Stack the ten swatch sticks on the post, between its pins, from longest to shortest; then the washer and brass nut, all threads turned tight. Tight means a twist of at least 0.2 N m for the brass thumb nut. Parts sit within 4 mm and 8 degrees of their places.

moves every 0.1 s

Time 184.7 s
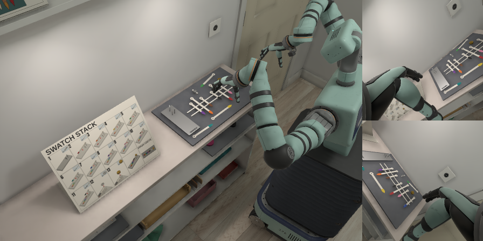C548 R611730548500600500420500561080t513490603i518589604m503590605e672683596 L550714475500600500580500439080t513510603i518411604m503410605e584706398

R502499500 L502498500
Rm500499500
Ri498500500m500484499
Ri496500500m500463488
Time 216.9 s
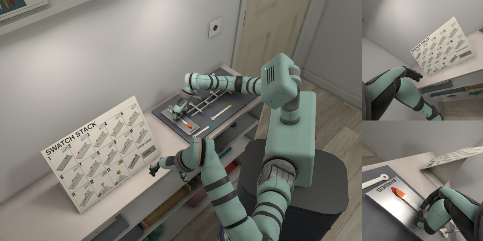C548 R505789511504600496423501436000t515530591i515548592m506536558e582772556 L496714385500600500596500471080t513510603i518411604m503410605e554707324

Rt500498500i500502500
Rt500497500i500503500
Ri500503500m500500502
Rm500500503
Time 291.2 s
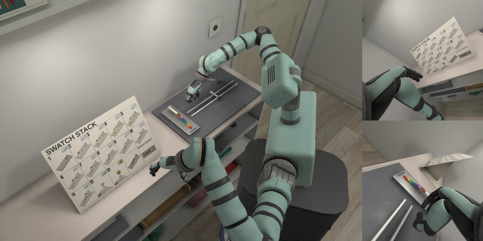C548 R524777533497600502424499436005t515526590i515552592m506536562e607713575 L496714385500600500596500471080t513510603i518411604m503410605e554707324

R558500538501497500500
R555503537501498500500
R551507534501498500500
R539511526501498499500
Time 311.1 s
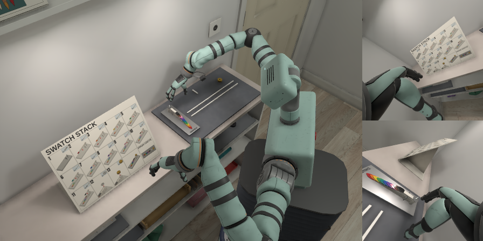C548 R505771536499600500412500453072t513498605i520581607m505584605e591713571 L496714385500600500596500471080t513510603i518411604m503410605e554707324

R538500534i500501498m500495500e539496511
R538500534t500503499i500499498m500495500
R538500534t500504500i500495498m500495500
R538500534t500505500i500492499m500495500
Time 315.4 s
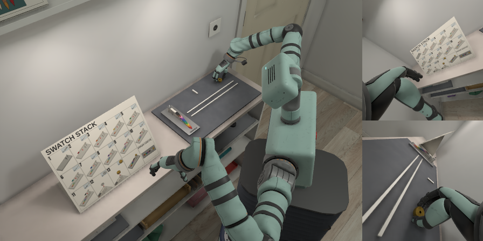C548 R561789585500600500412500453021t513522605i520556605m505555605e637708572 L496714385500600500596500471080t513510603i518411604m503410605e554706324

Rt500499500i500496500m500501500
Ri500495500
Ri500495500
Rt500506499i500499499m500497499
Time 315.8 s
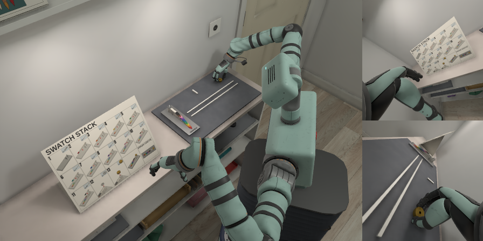C548 R560789585500600500412500453021t513520605i520552606m505556606e637708572 L496714385500600500596500471080t513510603i518411604m503410605e554706324

hold
Rt500507498m500496499
Rt500506499i500498500
Rt500505499
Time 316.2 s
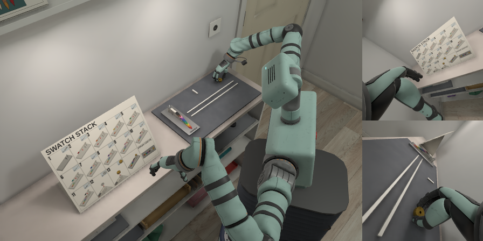C548 R561789585500600500412500453019t513523604i520554605m505555605e637708572 L496714385500600500596500471080t513510603i518411604m503410605e554706324

hold
hold
R501488500
R500476500
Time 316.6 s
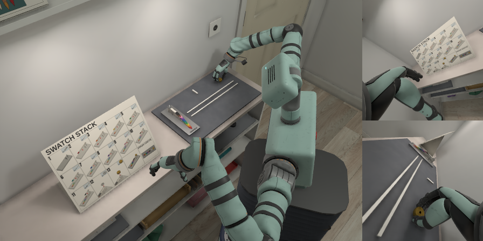C548 R560787585500600500412500453019t513522605i520553606m505555605e637707571 L496714385500600500596500471080t513510603i518411604m503410605e554706324

R499465498
R496460495e510498496
R485466484
R472477473t501505499i499497499
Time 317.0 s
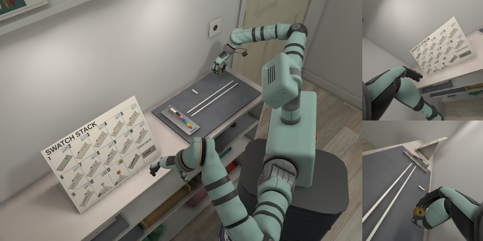C548 R557772582500600500412500453019t513522605i520553606m505555605e641706570 L497714385500600500596500471080t513510603i518411604m503410605e554706324

R464489468i499498499
R461496465
R460499463
R460499462
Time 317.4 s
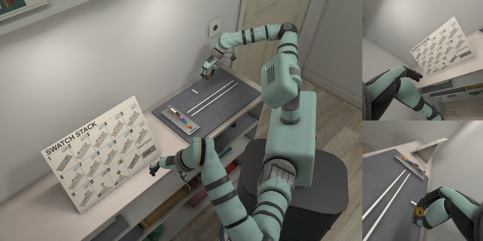C548 R540770567501600500412501453019t513522605i520553605m505555605e629708574 L496714385500600500596500471080t513510603i518411604m503410605e554706324

R461499462t500506499i500497499
R461499462
R460499463e455505500
R460499463
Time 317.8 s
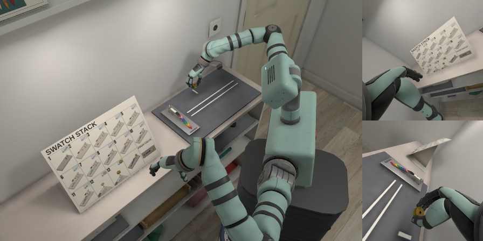C548 R522770551501600500412501453019t513522605i520553605m505555605e612711575 L496714385500600500596500471080t513510603i518411604m503410605e554706324

R460499463
R461499463
R462499464
R463500465
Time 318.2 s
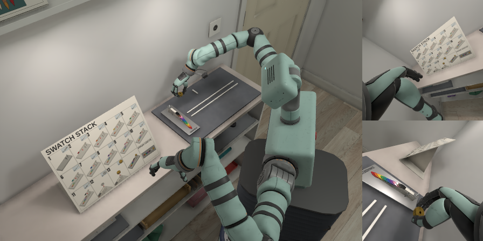C548 R504771535501600500412501453019t513522605i520553605m505555605e591713572 L496714385500600500596500471080t513510603i518411604m503410605e554706324

R469500470
R476499477e471501485
R487499488e483499490
hold
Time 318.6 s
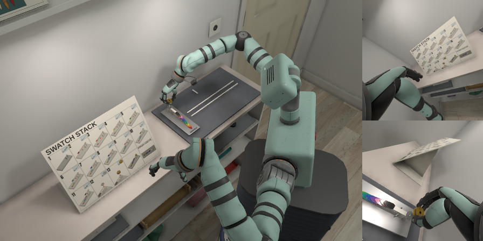C548 R492771525501600500412501453019t513522605i520553605m505555605e579714566 L496714385500600500596500471080t513510603i518411604m503410605e554707324

Rt501505499
Ri499498500
R501499500
Rt500505499
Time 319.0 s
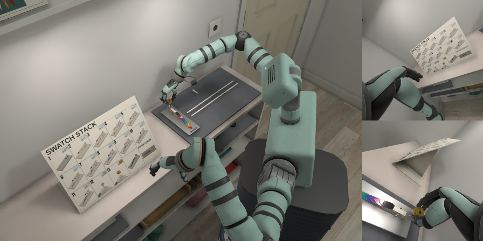C548 R492771525500600500412500453019t514522605i520553605m505555605e579714566 L496714385500600500596500471080t513510603i518411604m503410605e554706324

hold
hold
hold
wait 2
R502499501
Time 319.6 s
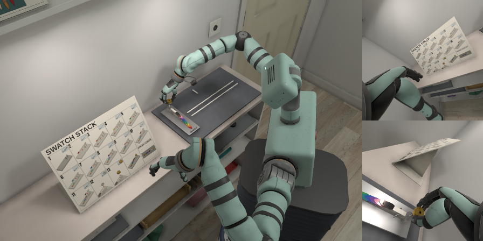C548 R492771525500600500412500453019t514522605i520553606m505555605e579714566 L496714385500600500596500471080t513510603i518411604m503410605e554706324

hold
R501498501
hold
hold
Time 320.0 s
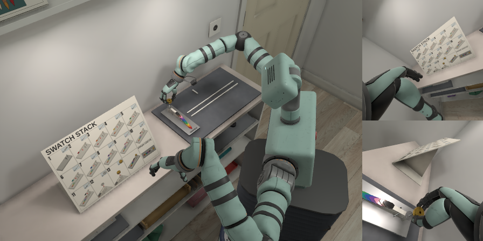C548 R492771526500600500412500453019t514522605i520553606m505555605e579714566 L496714385500600500596500471080t513510603i518411604m503410605e554706324

Re499508501
Re500521504
Re498532504
R501499500e499535503
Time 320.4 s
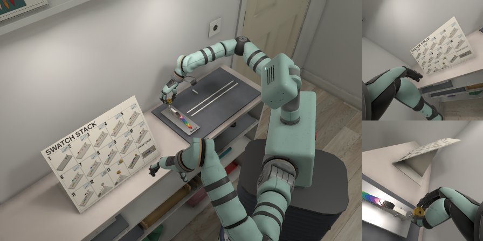C548 R492771526500600500412500453019t513522605i520553606m505555605e579722567 L496714385500600500596500471080t513510603i518411604m503410605e554707324

Re499535501
Re497537498
Re496538495
Re495539492
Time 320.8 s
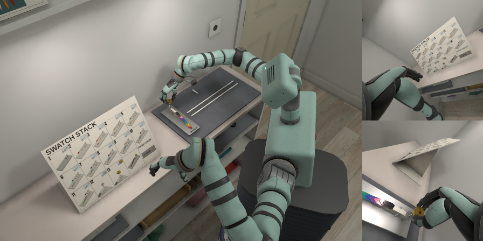C548 R492771526500600500412500453019t513522605i520553606m505555605e579737567 L496714385500600500596500471080t513510603i518411604m503410605e554707324

R501498499t499505499e493540488
Rt499506499i500497499m500496499e492540484
Re490539480
Re490536477
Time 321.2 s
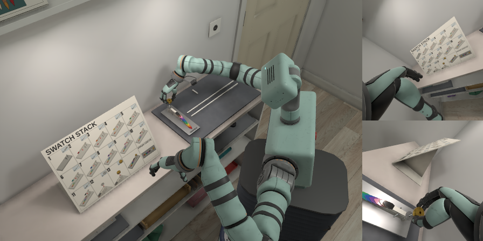C548 R492771526500600500411500453019t513522605i520553605m505554605e576755561 L496714385500600500596500471080t513510603i518411604m503410605e554707324

R501499500e492523484
Re496507493
Rt501505499i499499500m500497499
hold
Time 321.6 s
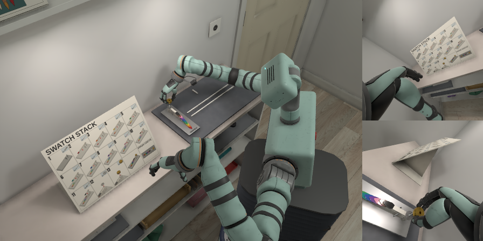C548 R492771526500600500412500453019t513522605i520553605m505554605e574760557 L496714385500600500596500471080t513510603i518411604m503410605e554706324

hold
R501502498i500498499
R501506496
R502506497
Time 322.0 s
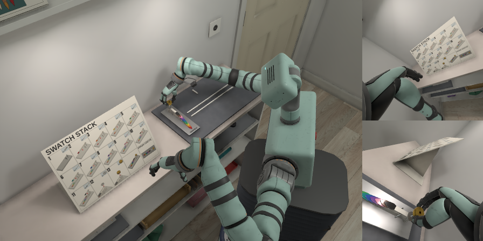C548 R492773525500600500412500453019t513522605i520553605m506554605e574761557 L496714385500600500596500471080t513510603i518411604m503410605e554707324

R502503500
R501502500
R501502500
R501502500
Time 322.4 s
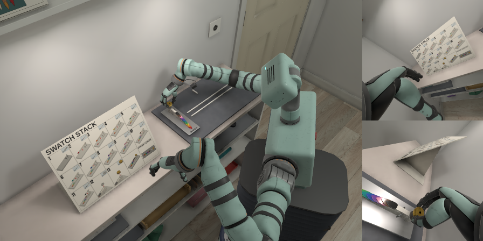C548 R492775525500600500412500453019t513522605i520553605m506554605e575762556 L496714385500600500596500471080t513510603i518411604m503410605e554707324

R501502500
hold
hold
hold
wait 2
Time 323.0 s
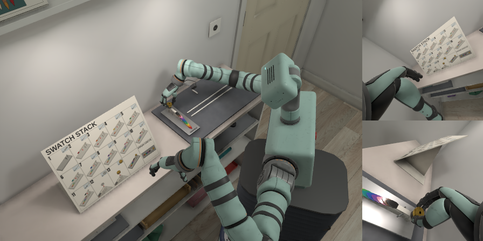C548 R492776525500600500412500453019t513522605i520553605m506554605e575763556 L496714385500600500596500471080t513510603i518411604m503410605e554707324

R501500501t500509498i499496499m500496498
R501501501t500510497m500495498
R502501500t500511497i499495499m500494498
R502501500500502500500
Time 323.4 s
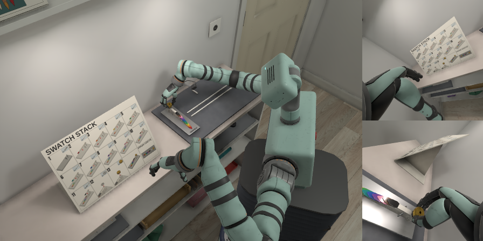C548 R493777525500600500411500454018t513523605i520553605m506554605e575763556 L496714385500600500596500471080t513510603i518411604m503410605e554707324

R501500501500511500500
R501499501500522500500
R501499501500534500500t501510498m499494498e500502499
R500499501500542500500t502512497i499495498m499493497
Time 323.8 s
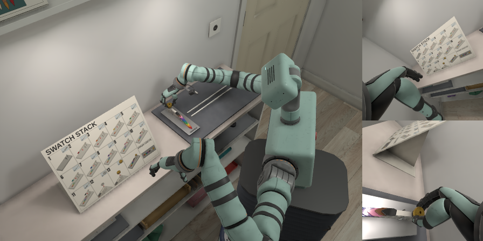C548 R492777525501600500400500492018t513523605i520553605m506554605e576764557 L496714384500600500596500471080t513510603i518411604m503410605e554707324

R500499501500545500500t502513497i499494498m499492497
R501499501500547500500t502515496i499494498e483497488
R501499501500547500500t501515496
R501499501500545500500t500511497i499495499m500494498
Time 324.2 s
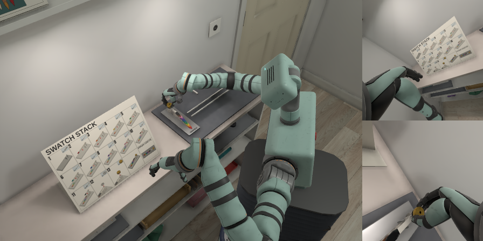C548 R492777525501600499419501558017t514523605i520552605m505554605e569762552 L496714384500600500596500471080t513510603i518411604m503410605e554707324

R501499501500538501500t500504499i500498499m500498499
R501499501501528501500t500499500i500501500m500501500
R501499501500515500500t500499500i500502500e491488496
Rt500499500i500503500m500502500
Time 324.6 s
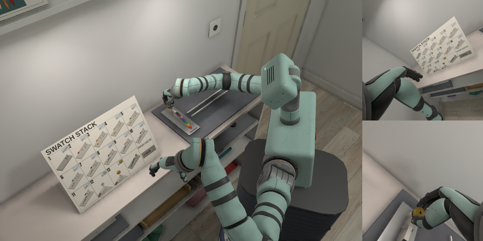C548 R492777525500600500444500583021t513520605i520554605m505555605e563758548 L496714385500600500596500471080t513510603i518411604m503410605e554707324

R502498501t500498500i500503500m500503500e499492503
R502499500500498500500t500495500i500507500m500506500e501492505
R503498500500489500500e506496509
R503498500500478500500m500504500
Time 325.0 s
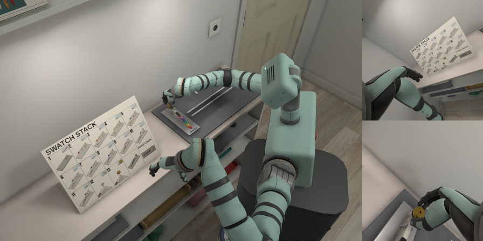C548 R492777525500600500434500575031t513516605i520560605m505560605e564755550 L496714384500600500596500471080t513510603i518411604m503410605e554706324

R503499501499466500500t500500499i500502500
R502499501499457500500t500501500
R502498501500453500500
R501498501500452501500
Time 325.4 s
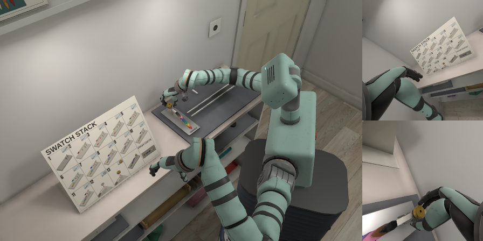C548 R493777525501600501402501520032t513517605i520561605m505562605e573759557 L496714385500600500596500471080t513510603i518411604m503410605e554707324

R501498501499453501500
R501498501499453500500
R501499501499452500500e498504497
R501499500499454500500t500504500i500498500m500497500
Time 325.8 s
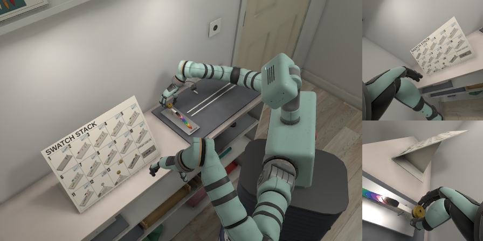C548 R493777525501600500413501450032t513517605i520561605m505562605e577760559 L496714385500600500596500471080t513510603i518411604m503410605e554707324

R501498500499462500500t500506500i500496500m500495500
R501498500499472501500i500496500
R501498500499485501500t499506500i500496500m500495500
R501498500500495500500t499500500i500496500m500495500
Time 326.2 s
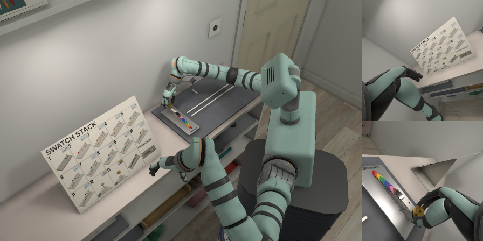C548 R493777525500600499436499423022t513522605i520557605m505556605e573759557 L496714385500600500596500471080t513510603i518411604m503410605e554707324

Ri500496500
R501499500500503500500t500504499i500501500m500499500
R501499500500512500500t500510498i500499500m500498499
R502499501500522500500t501515496i499497499m500496498
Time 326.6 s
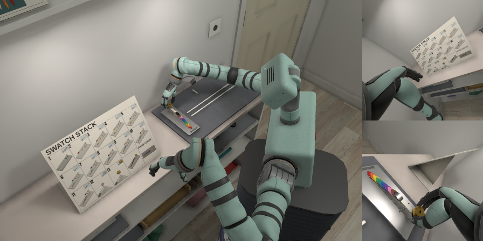C548 R493777525500600500427500432020t513523605i520556605m505555606e574759558 L496714385500600500596500471080t513510603i518411604m503410605e554707324

R502499501500533500500t501517495i499494498m500494497e510504505
R501499500500543500500t502515496
R501498500500547500500i499494498m499492497
R501498500500547500500e495498498
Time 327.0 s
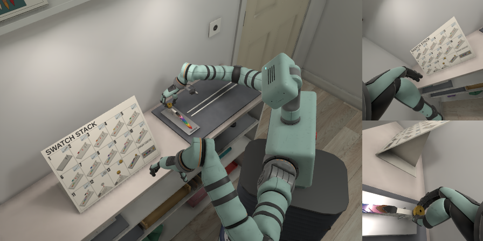C548 R493777525500600500401500490018t513525605i520555605m505555605e578759560 L496714384500600500596500471080t513510603i518411604m503410605e554706324

R500498500500547500500
R500498500500548500500
R501498500500548500500
R501498501500546500500t501511497i500496499m500495498
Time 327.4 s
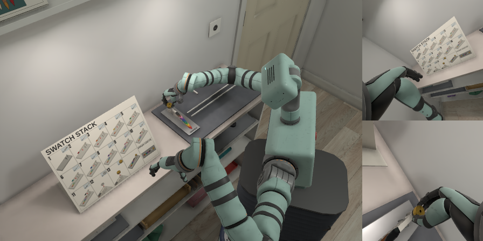C548 R493777525500600499419501558018t513524605i520555605m505555605e571757556 L496714384500600500596500471080t513510603i518411604m503410605e554706324

R501498501500538500500t500504499i500499499m500498499
R501498501501529500500t500499500i500501500m500501500
R501498501500516500500t500499500i500502500m500502500
Rt500499500i500502500m500502500
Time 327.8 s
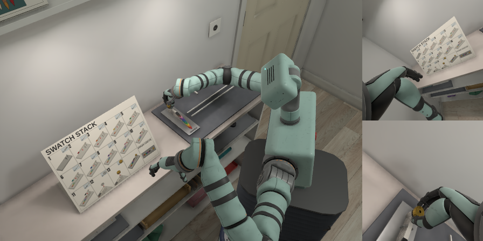C548 R492777525500600500444500583022t513521605i520556605m505556605e563752551 L496714384500600500596500471080t513510603i518411604m503410605e554706324

Rt501499500i500503500m500503500
R502499500500498500500t501495499i500505500m500505500
R501499500500489500500t500494499
R501498500500478500500t500496500
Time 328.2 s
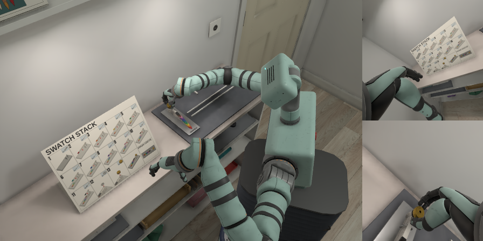C548 R492777525500600500434500575031t513517604i520561605m505561605e564753552 L496714384500600500596500471080t513510603i518411604m503410605e554707324

R502499500500466500500t499499500i500501501
R502499501500457500500
R502499502500453500500
R502499501499452500500e520510511
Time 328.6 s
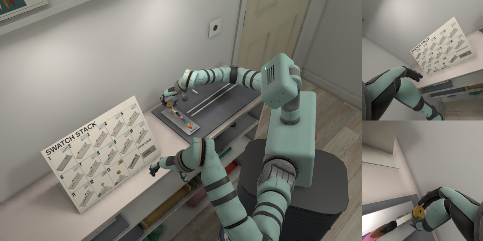C548 R493777525501600501402501520032t513517604i520562606m505561605e573758558 L496714385500600500596500471080t513510603i518411604m503410605e554707324

R501499500499452501500
R501498500499453501500
R501499501499453500500
R501499501499454500500t500503500i500496500m500497500e491501493
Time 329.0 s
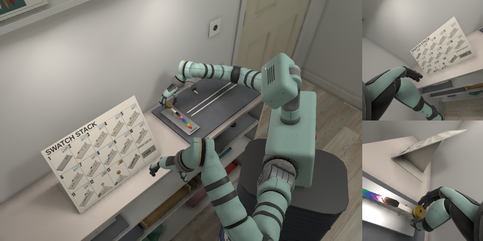C548 R493777526500600500413501451032t512517604i520561606m505561605e577759560 L496714385500600500596500471080t513510603i518411604m503410605e554707324

R501498500499461501500t500505500i500494500m500495500
R501498499499471501500t500505500i500494500
R501498499500484500500t500505500i500494500m500495500
Rt500504500m500495500
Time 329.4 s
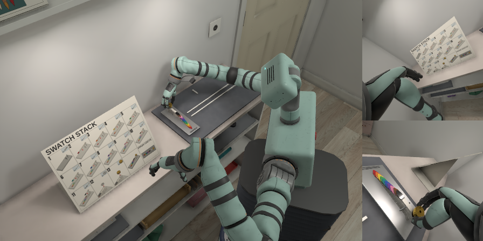C548 R493777525500600500436500423021t513521605i520555606m505556605e573759557 L496714385500600500596500471080t513510603i518411604m503410605e554707324

Rt500501500i500498500m501500500
Rt500506498i499496498m500499499
R501499501500502500500t501512497i499494498m500496498
R501499501500511500500t501513496i499493497
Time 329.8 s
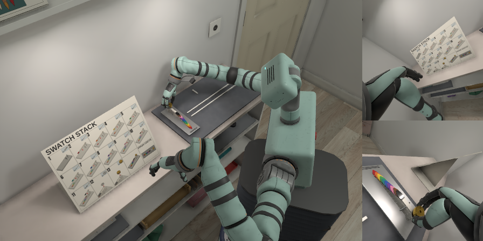C548 R492777525500600500433500425019t513523604i520554605m505555605e573758557 L496714385500600500596500471080t513510603i518411604m503410605e554707324

R501498501500523500500t501513497i499492498m500494498
R501498501500535500500
R501498500500543500500e509502505
R502499500500546500500t502513497
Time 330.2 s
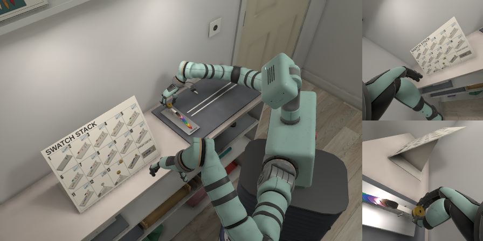C548 R493777525501600500404501472018t512523604i521554605m505554605e577759560 L496714385500600500596500471080t513510603i518411604m503410605e554706324

R501499500500547500500
R501498500500548500500e488496494
R501498500500548500500
R501499500500548500500
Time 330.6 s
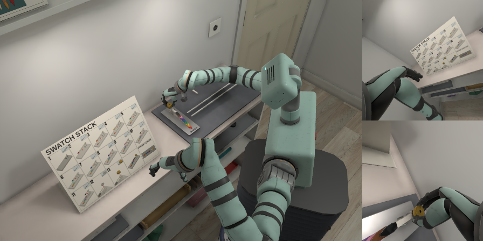C548 R493777525501600499410501543018t512523604i521554606m505554605e573757558 L496714385500600500596500471080t513510603i518411604m503410605e554707324

R501499501500546500500t502510497i499494498m500496498
R501498501500538500500t501503499i500498499m500499499
R501498500501529500500t500500499i500501500m500501500
R501498501501516500500t500499500i500502500m500502500
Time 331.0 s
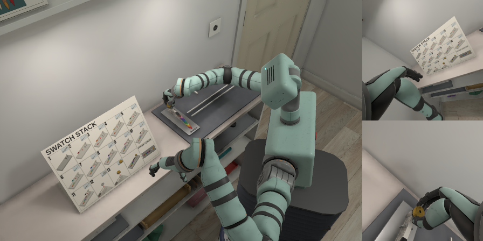C548 R492777525500600500442500582021t512521604i521554605m506555604e564752552 L496714384500600500596500471080t513510603i518411604m503410605e554707324

Rt500499500i500503500m500502500
R502499500t501499500i500503500m500503500
R502499500500497500500t501496500i500507500m500506500
R502499500500488500500m500505501
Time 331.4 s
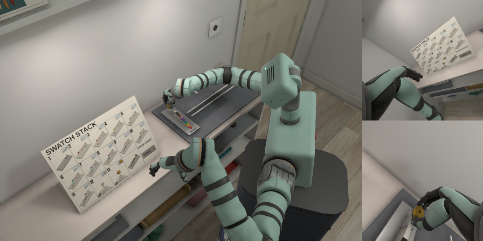C548 R493777526500600500440500580028t512518604i521559605m506559604e564752551 L496714385500600500596500471080t513510603i518411604m503410605e554707324

R501499500499478500500t500497500i499504500
R501498500499467500500t500499500
R502498501500458500500
R502499501500453500500
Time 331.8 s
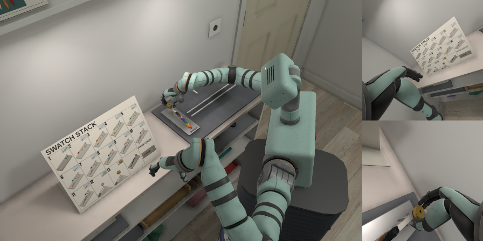C548 R493777525501600500408501538033t512516604i520562605m506561605e571756557 L496714385500600500596500471080t513510603i518411604m503410605e554707324

R501499501499452500500e520510511
R501498501499452501500
R501498501499452501500
R501499501499453500500e499503498
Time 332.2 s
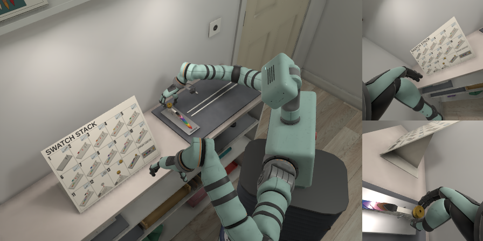C548 R493777526501600501406501467033t512516604i520562605m506561605e578759560 L496714385500600500596500471080t513510603i518411604m503410605e554707324

R501498500499454500500t500503500i500497500m500497500
R501498500499462501500t500506500i500495500m500495500
R501498500499472501500i500495500m500495500
R501498500500484500500t500505500i500495500m500495500
